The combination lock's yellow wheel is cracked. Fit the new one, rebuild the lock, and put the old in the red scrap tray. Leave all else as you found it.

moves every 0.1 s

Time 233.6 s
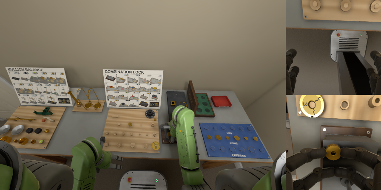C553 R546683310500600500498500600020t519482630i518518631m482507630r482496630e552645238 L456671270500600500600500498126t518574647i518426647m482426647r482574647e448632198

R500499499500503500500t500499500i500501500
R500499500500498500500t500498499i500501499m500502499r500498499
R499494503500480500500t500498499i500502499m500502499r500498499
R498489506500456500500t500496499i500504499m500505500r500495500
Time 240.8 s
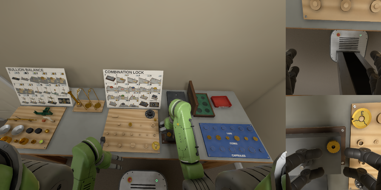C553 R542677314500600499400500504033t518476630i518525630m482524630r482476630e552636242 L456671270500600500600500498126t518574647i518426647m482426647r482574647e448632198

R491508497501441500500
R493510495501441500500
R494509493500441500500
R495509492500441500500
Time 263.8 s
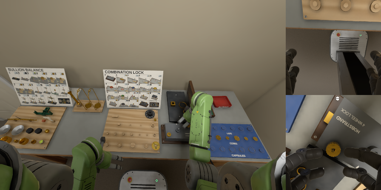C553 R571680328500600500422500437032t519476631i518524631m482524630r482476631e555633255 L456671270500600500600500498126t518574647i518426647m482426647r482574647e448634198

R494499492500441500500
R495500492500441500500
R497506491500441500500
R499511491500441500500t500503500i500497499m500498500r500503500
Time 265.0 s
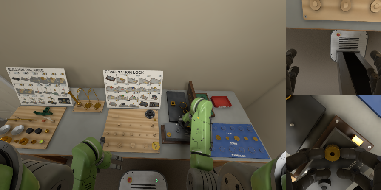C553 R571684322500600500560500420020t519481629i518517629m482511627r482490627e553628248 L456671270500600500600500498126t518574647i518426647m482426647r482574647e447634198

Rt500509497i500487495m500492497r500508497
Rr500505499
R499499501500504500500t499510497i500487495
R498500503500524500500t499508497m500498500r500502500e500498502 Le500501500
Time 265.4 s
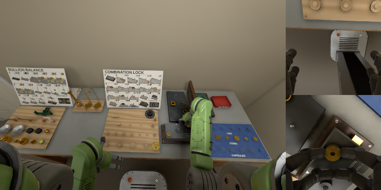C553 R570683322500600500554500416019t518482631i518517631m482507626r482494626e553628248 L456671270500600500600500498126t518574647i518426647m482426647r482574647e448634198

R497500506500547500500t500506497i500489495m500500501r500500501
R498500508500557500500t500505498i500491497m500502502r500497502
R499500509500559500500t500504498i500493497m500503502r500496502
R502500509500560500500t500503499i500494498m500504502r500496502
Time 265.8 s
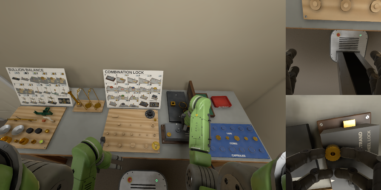C553 R570683326500600500473500404020t518482631i518518631m482509628r482491628e554630251 L456671270500600500600500498126t518574647i518426647m482426647r482574647e448634198

R504500508500560500500i500495498m500504502r500496502
R506500507500560500500t500502499i500495498
R507501506500559500500i500496498m500503501r500497501
R508500504500559500500
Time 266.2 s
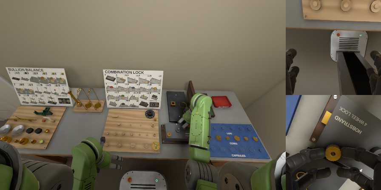C553 R572683329500600500413500451021t518481631i518518631m482513630r482488629e555633255 L456671270500600500600500498126t518574647i518426647m482426647r482574647e448634198

R509500502500559500500i500494498m500500499r500500499
R509500500500559500500t500505498i500492496m500497498r500503498
R509500498500560500500t500506497i500489495m500495497r500505497
R509500496500560500500t500507497i500488495m500494498r500506498
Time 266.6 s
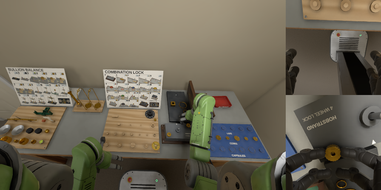C553 R576684329500600500412500547020t518482630i518518631m482510627r482490627e556637256 L456671270500600500600500498126t518574647i518426647m482426647r482574647e448634198

R508500494500559500500
R506500493500559500500m500498499
R505500491500559500500t500505498i500490496m500501501r500499501
R503500491500559500500t500503499i499492497m500503502r500497502
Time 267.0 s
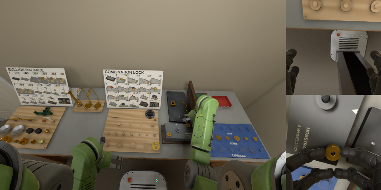C553 R579683326500600500480500598020t518482631i518518631m482508627r482492627e556640255 L456671270500600500600500498126t518574647i518426647m482426647r482574647e448634198

R501500490499560500500i499493497m500504502r500496502
R498500490500560500500t500502499i499494498m500504502r500496502
R496501491500559500500i499495498m500503501r500497501
R495501492500559500500t500502499i499496498m500503501r500497501
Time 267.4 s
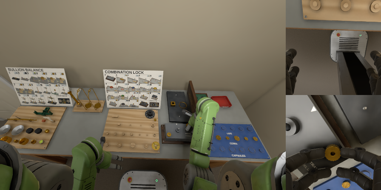C553 R578684322500600500564500577021t518481631i518518631m482512629r482488629e555643252 L456671270500600500600500498126t518574647i518426647m482426647r482574647e448634198

R494500493500555500500t500501499i499497498m500501500r500499500
R495499496500535500500t500501500i500499500
Rt500499500i500500501
Ri500501500
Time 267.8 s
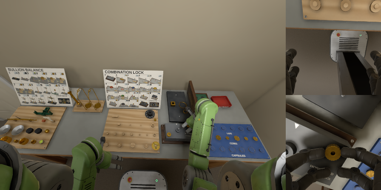C553 R576683321500600500590500544022t518481631i518519632m482513629r482487629e555645251 L456671270500600500600500498126t518574647i518426647m482426647r482574647e448634198

R501499500500496500500t500498500i500502500m500501500r500499500
R503499502500475500500t500497500i500502500m500502500r500498500
R505498504500453500500t500495499i500505499m500508500r500492500
R506498506500442500500t500496500m500509501r500490501e502489505 Le500501500
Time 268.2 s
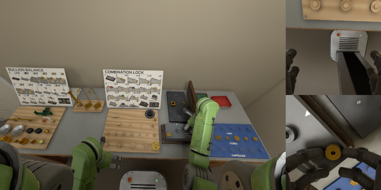C553 R577683322500600500569500572029t518477631i518522631m482516629r482485629e555644252 L456671270500600500600500498126t518574647i518426647m482426647r482574647e448634198

R505497508500440500500t500498500i500503499m500508501
R502497508500441500500i500501500
R500498508500441500500t500501500r500498500
R498498508500441500500
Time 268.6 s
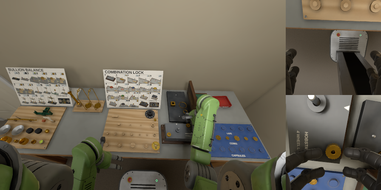C553 R578682326500600500476500597033t518475631i518524631m482523630r482477630e556639255 L456671270500600500600500498126t518574647i518426647m482426647r482574647e448634198

R497497508500440500500r500499500
R495497507500440500500
R493498506500441500500
R492498504501441500500
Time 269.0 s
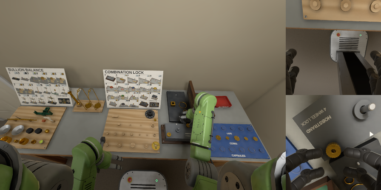C553 R576681329500600500409500542033t518476631i518524631m482524630r482476630e556636257 L456671270500600500600500498126t518574647i518426647m482426647r482574647e448634198

R491497502501441500500
R491498499500441500500
R491498498500440500500
R491498496500440500500
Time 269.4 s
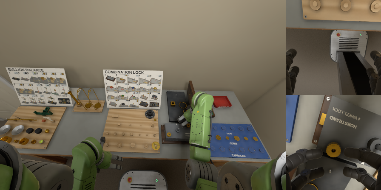C553 R572681329500600500410500456033t518476631i518524631m482524630r482476630e555633256 L456671270500600500600500498126t518574647i518426647m482426647r482574647e448634198

R492498494500441500500
R494498493500441500500
R496500492500441500500
R498506491500441500500
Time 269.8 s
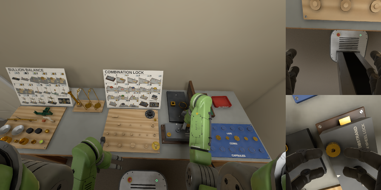C553 R570681326500600500477500403033t518476631i518524631m482524630r482476630e554630252 L456671270500600500600500498126t518574647i518426647m482426647r482574647e448634198

R499512490500440500500t500503500i500497500m500497500r500502500
R501509491500440500500t500505500i500495500m500495500r500505500
R503503492500445500500i500495500
R502500495500466500500t500503500i500495500m500495500r500505500
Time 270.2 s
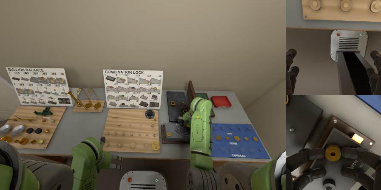C553 R570684323500600500551500414024t518480631i518520631m482520630r482480630e553628248 L456671270500600500600500498126t518574647i518426647m482426647r482574647e448634198

R500500498500488500500t500499500i500495500m500495500r500505500
R500500499t500499499i500498499m500498499r500502499
Rt500503497i500493496m500495497r500505497
Rt500506496i500489494m500492495r500509495
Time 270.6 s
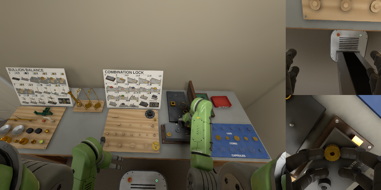C553 R571684322500600500560500420022t518480630i518518630m482515629r482484629e553627248 L456671270500600500600500498126t518574647i518426647m482426647r482574647e448634198

Rt500507496i500489494m500491495
Rt500509497i500487494m500492497r500508497
hold
R499499501500504500500t500509497i500486494m500497500
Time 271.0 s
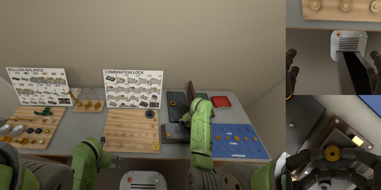C553 R571684322500600500559500419020t518482630i518517630m482506625r482493626e553627248 L456671270500600500600500498126t518574647i518426647m482426647r482574647e448634198

R498499503500524500500i500487495r500502500
R497499506500547500500t500506498i500489496m500500501r500500501
R498500508500558500500t500505498i500491497m500502502r500498502
R500500509500559500500t500504498i500493497m500504502r500496502
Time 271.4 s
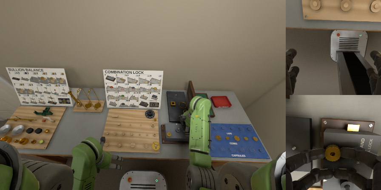C553 R570684325500600500495500400020t518482631i518517631m482507627r482492627e554630250 L456671270500600500600500498126t518574647i518426647m482426647r482574647e448634198

R502500509500559500500t500503499i500494498m500505502r500496502
R504500508500560500500t500502499i500495498r500496502
R505500507500560500500i500495498m500503501r500497501
R507500506500559500500i500496498m500503501
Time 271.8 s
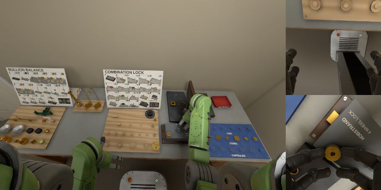C553 R572684328500600500419500441021t518481631i518518631m482512629r482487629e555633254 L456671270500600500600500498126t518574647i518426647m482426647r482574647e448634198

R508500504500559500500i500495498m500501501
R509500502500560500500t500504498i500492497m500498500r500502499
R510500500500560500500t500506498i500490496m500495498r500505498
R509500498500559500500t501506497i500489494m500495497r500505497
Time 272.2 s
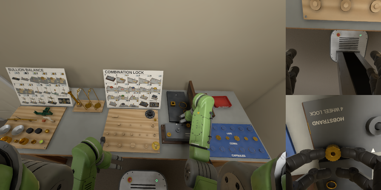C553 R575684329500600500401500515020t518482631i518518631m482511629r482489628e556637256 L456671270500600500600500498126t518574647i518426647m482426647r482574647e448634198

R509500496500559500500i500489495r500503498
R508500494500559500500t500505498i500490496m500499500r500501500
R506500493500559500500t500504498i500491496m500501501r500499501
R504500491500559500500i500492497m500502502r500498502
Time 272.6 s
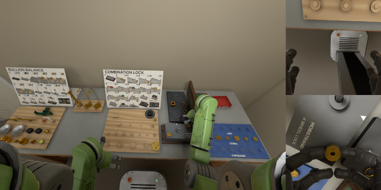C553 R578684327500600500459500591020t519482631i518518631m482508627r482491627e556640255 L456671270500600500600500498126t518574647i518426647m482426647r482574647e448634198

R503500490500560500500t500503499i500494498m500503502r500497502
R501500490500560500500t500502499m500504501r500496501
R498500490499559500500i500495498m500503501r500497501
R496500491500559500500t500502499m500503501r500497501
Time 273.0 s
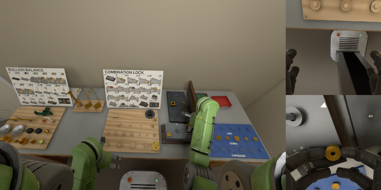C553 R578684323500600500546500589021t519481631i518518631m482512629r482487629e556643253 L456671270500600500600500498126t518574647i518426647m482426647r482574647e448634198

R495500492500559500500m500501500r500499500
R494500493500555501500m500499500r500501500
R496500496500535500500t500501500i500498500m500499500r500501500e499501496
R498499498500513500500t500499500i500501500m500500499r500500499e499498498
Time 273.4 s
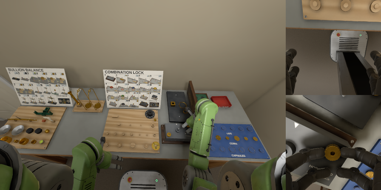C553 R576684321500600500590500544022t519481631i518518632m482512629r482487629e555645251 L456672270500600500600500498126t518574647i518426647m482426647r482574647e448634198

Ri500502500m500502500r500498500
R500499500500495500500t500498499i500502499m500503500r500497500
R503499502500475500500t500498499i500502499m500503500r500497500
R506498504500453500500t500495500i500505500m500508501r500493501
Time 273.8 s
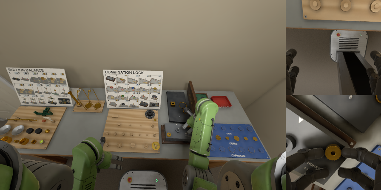C553 R577684321500600500582500557026t519479630i518520631m482515629r482485629e555645251 L456672270500600500600500498126t518574647i518426647m482426647r482574647e448634198

R506497506500442500500i500504500m500509501r500492501
R504497508500441500500t500498500r500493501
R502498509500441500500m500504501
R500498509500440500500t500501500
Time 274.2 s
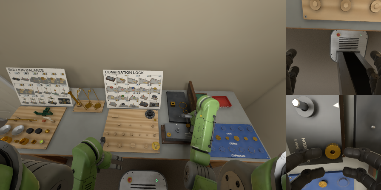C553 R578683325500600500498500600033t519475630i518524631m482523630r482477630e556641254 L456672270500600500600500498126t518574647i518426647m482426647r482574647e448634198

R498498508500440500500
R497497507500441500500e500489503 Le500501500
R495497507501441500500
R493498505501441500500
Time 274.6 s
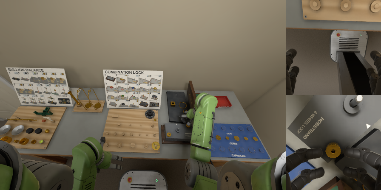C553 R577682328500600500421500561033t519476631i518524631m482524631r482477630e556637256 L456671270500600500600500498126t518574647i518426647m482426647r482574647e448634198

R492498503500440500500
R491497502500440500500
R491497501500441500500
R491498499500441500500
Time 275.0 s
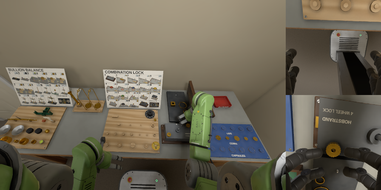C553 R573681329500600500403500477033t519476631i518524631m482524631r482477630e555634256 L456671270500600500600500498126t518574647i518426647m482426647r482574647e448634198

R492498496500441500500
R492498494500441500500
R494498493500440500500
R495500491500441500500t500503500i500497500m500497500r500502501
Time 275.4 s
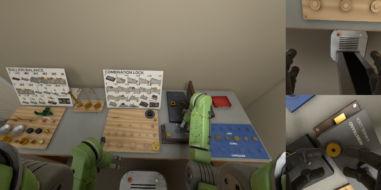C553 R570680327500600500457500410033t519476631i518524631m482524631r482477630e554631253 L456671270500600500600500498126t518574647i518426647m482426647r482574647e448634198

R497507491500441500500t500506500i500494500m500495500r500504501
R499512491500444501500m500495500r500505500e498495489
R500509494500465501500i500494500m500495500r500505500e499496493
Rt500497500i500498500m500498500r500503500e499498496
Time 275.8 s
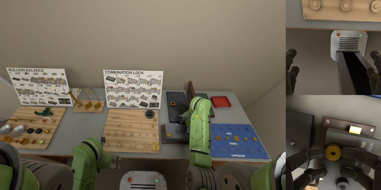C553 R570684324500600500519500402022t519481631i518519631m482518631r482482631e553629250 L456672270500600500600500498126t518574647i518426647m482426647r482574647e448634198

Rt500500498i500495497m500496498r500504498
R500500500500500500500t500504497i500491495m500493496r500507496
Rt500503498i500494496m500495497r500505497
Rt500504499i500494498m500497499r500503499
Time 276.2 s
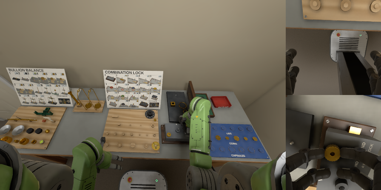C553 R570685324500600500520500402021t519481629i518517630m482512628r482487628e553629249 L456672270500600500600500498126t518574647i518426647m482426647r482574647e448634198

hold
hold
R500499501500504500500
R500500504500525500500
R500500507500547499500
